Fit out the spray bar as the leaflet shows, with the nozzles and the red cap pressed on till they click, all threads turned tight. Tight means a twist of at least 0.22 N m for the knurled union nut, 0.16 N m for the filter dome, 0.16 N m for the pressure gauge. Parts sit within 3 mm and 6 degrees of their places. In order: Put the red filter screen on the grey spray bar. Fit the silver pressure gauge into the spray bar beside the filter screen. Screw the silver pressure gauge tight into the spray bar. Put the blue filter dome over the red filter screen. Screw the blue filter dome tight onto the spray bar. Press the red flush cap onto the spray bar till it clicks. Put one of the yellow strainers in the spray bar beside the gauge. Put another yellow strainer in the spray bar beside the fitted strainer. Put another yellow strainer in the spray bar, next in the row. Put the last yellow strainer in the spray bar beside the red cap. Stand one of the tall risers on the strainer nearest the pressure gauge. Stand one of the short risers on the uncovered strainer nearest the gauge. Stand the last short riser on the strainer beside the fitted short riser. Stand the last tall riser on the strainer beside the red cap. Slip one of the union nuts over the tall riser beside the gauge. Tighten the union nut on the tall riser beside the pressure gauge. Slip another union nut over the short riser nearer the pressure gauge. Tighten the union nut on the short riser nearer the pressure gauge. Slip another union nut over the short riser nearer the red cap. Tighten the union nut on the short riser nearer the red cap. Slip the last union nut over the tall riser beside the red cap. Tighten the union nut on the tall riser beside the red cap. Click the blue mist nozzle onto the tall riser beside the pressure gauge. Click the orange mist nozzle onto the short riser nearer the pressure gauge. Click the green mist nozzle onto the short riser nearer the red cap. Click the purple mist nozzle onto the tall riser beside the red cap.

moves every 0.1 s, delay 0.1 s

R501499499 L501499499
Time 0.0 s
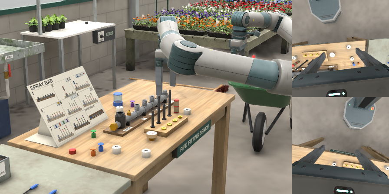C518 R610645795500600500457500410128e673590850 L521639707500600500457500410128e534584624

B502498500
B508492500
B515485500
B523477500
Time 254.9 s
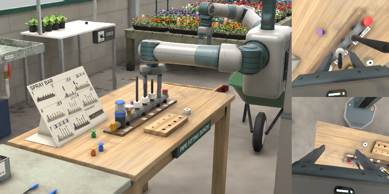C518 R580643883500600500458500409128e648592934 L507688841500600500594500534064e507606756

R509504557 L501452499
R507504548 L501442499
R506503534 L501442498500499500500
R503501519 L501452498500496500500
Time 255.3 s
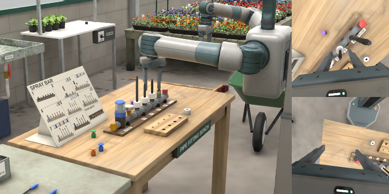C518 R583645901500600499457499410128e659596936 L507674841500600500594500534064e507596755

L503465498501491500500
L511481497502478501500
L520493497504466502500e500490495
L529505495505456504500e500491495
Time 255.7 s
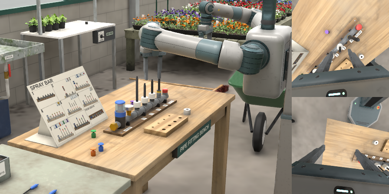C518 R583645904500600500457500409128e660596936 L510663841499600502585500552064e507591754

L535513494505451505500e501492498
L539519493504448505500e503495506
L542524492504447505500e505498513
L543527491503447506500e508500522
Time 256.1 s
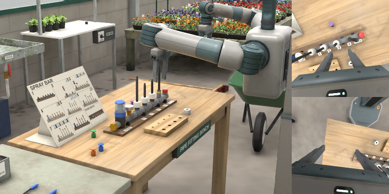C518 R583645904500600500457500410128e660596936 L520667839491600504551501586064e508589754

L544529490502447507500e511502529
L546531489501446507500e514505536
L547532488500445507500e518509543
L549534487499443507500e521514547
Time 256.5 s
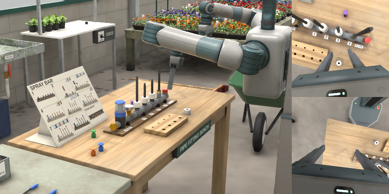C518 R583645904500600500457500410128e660596936 L536679836482598497486500599064e512589765

L550535487497442507500e522519547
L546533487497445506500e523522545
L540530488496451505500
L529523490497463504500
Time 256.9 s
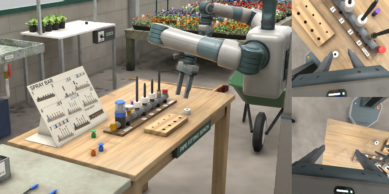C518 R583645904500600500457500410128e660596936 L549688833481597484436500577064e519595779

L519517492497474502500
L510509495499485501500
L505504496
L502501498500497501500
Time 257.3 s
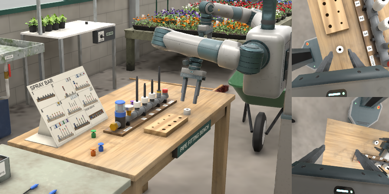C518 R583645904500600500457500410128e660596936 L556694831484596476417500555064e521599783

hold
hold
L500499499500500500500
hold
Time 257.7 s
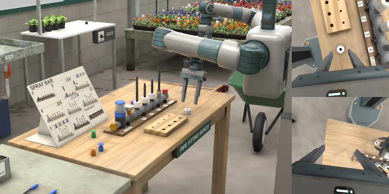C518 R583645904500600500457500410128e660596936 L556694831484596475416500554064e521599783

hold
R501497497
hold
hold
hold
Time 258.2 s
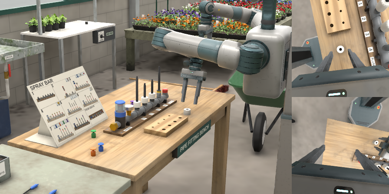C518 R583644904500600500457500410128e660596936 L556694831484596475416500554064e521599783

hold
L499504497
L498511496
L496522493
L494531491
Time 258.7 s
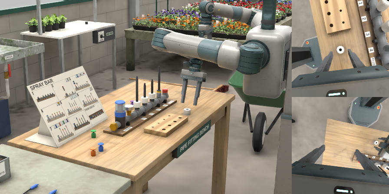C518 R583644904500600500457500410128e660596936 L555697830484596475416500554064e520601782

L495531491
L496524492
L498514495
L499506497500500500460
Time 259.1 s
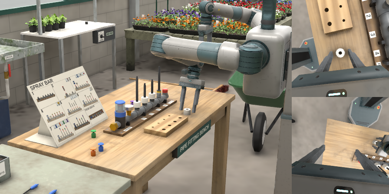C518 R583644904500600500457500410128e660596936 L553706828484596475416500554064e519607781

L500502498500500500460
L501500499500500500460
L501500499500500500490
L501500499500500500490
L501500498500500500490
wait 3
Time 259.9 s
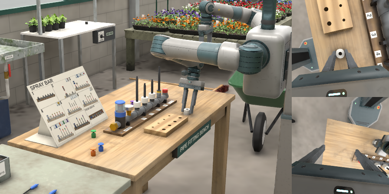C518 R583644904500600500457500410128e660596936 L554707828484596475416500554037e519608781

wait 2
L500494499500499500500
L500488499500497500500
L499476500501490500500e498483496
L497465500501481500500
L494450503500469500500
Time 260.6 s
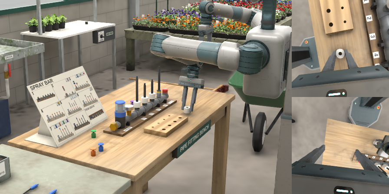C518 R583645904500600500457500410128e660596936 L553701828486596474411500546037e519603780

L490437505500459500500
L486427510500451499500
L481422514500446500500e496461483
L475423520500442499500e499461486
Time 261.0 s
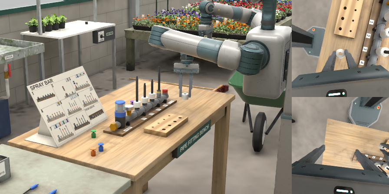C518 R583644904500600500457500410128e659596936 L548676832503596471401500489037e517592775

L470426526500441499500
L462432532500441499500
L456439538500442500500
L451447542500443500500
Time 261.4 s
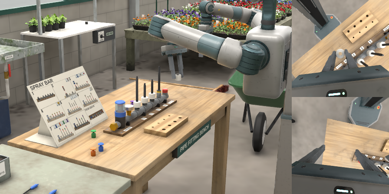C518 R583644904500600500457500410128e660596936 L537657841519596478423500436037e517582772

L449455543500444500500e513491517
L454466540500448501500e514494519
L460477533500454501500e512498517
L473491523500464501500
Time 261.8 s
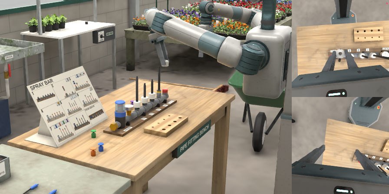C518 R583644904500600500457500410128e660596936 L520644856529595493478500402037e521579776

L483500513501475501500
R500499498 L492504506501486501500
hold
hold
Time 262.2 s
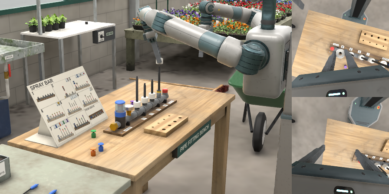C518 R583645904500600500457500410128e660596936 L517645858530596498494500400037e521580777

hold
hold
L501504498
L501507498
L501512499
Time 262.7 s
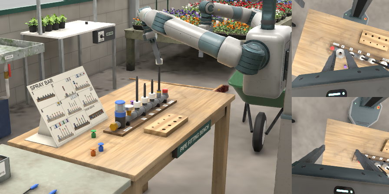C518 R583645904500600500457500410128e660596936 L517646858529596499495500400037e521580777

L501516499
L501527499
L501537498e497519504
L501546498e496525503
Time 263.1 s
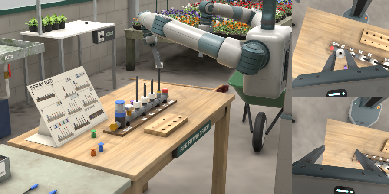C518 R583645904500600500457500410128e660596936 L517654859529596498495500400037e520585777

L501550498e496528504
L501551498e496530503
L501552498
L501550498
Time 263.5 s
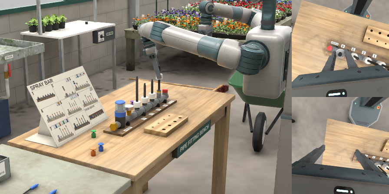C518 R583644904500600500457500410128e660596936 L517671858530596498495500400037e518593777

L500547498
L501539499
L500530499
L501521499
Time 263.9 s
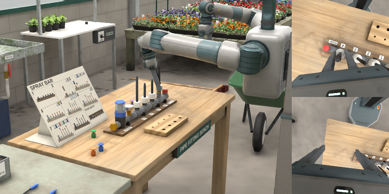C518 R583645904500600500457500410128e660596936 L517685858530596498495500400037e517602778

L501515498
hold
L501506499500502500500
L501506498500513500500e509505514
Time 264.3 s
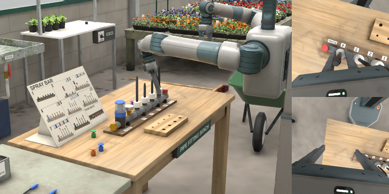C518 R583644904500600500457500410128e660596936 L517687858529596498494500400037e518604778

L501506498500528501500
L501506498500546501500
L500506498500560501500
L500506497500568500500e533512540
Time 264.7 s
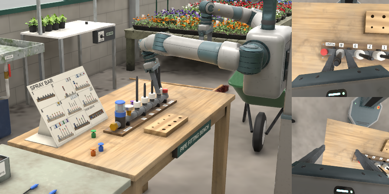C518 R583645904500600500457500410128e659596936 L517687858526596486454500411037e523606787

L500506498501571500500e528507533
L500505498501573500500e521500523
L499504498501573500500e513494515
L499504498500574500500
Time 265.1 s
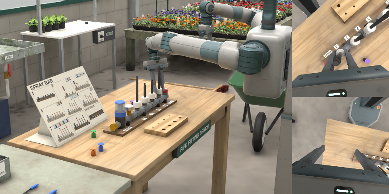C518 R583645904500600500457500410128e659596936 L517687858509596472404500471037e531605795

L499503499500574500500
L499503499500574500500e492485490
L499503499500573500500
L500503500500573500500
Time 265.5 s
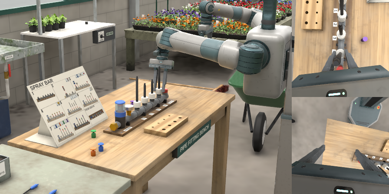C518 R583645904500600500457500410128e659596936 L516687858485596475413500550037e529600793

L500503500500573500500e481484475
L500502500500574500500
L501502500500574500500e477488468
L501502500500574500500
